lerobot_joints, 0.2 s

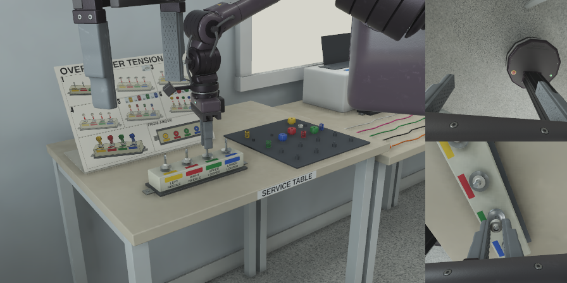R joints 95 32 -114 91 -69 4 107, 500 -155 936, 0 0 -100, 67 -74 0, 16. L joints 28 138 -10 131 -77 47 119, 286 394 1220, 0 0 -100, 0 -100 0, 110. Torso joints 808. Base. Camera 37 742 1308, 42 -84 -34, -90 -43 -3
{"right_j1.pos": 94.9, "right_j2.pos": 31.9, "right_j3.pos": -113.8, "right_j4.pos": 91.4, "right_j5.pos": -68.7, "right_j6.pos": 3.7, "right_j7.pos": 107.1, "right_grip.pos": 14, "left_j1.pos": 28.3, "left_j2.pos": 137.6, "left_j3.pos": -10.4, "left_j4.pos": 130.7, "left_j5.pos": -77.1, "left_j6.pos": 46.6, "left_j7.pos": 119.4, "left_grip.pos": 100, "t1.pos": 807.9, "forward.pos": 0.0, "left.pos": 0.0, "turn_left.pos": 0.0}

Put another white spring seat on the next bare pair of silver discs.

{"right_j1.pos": 94.3, "right_j2.pos": 31.7, "right_j3.pos": -114.0, "right_j4.pos": 90.8, "right_j5.pos": -68.2, "right_j6.pos": 3.3, "right_j7.pos": 106.9, "right_grip.pos": 0, "left_j1.pos": 28.3, "left_j2.pos": 137.6, "left_j3.pos": -10.4, "left_j4.pos": 130.7, "left_j5.pos": -77.1, "left_j6.pos": 46.6, "left_j7.pos": 119.4, "left_grip.pos": 100, "t1.pos": 807.9, "forward.pos": 0.1, "left.pos": 0.0, "turn_left.pos": 0.0}
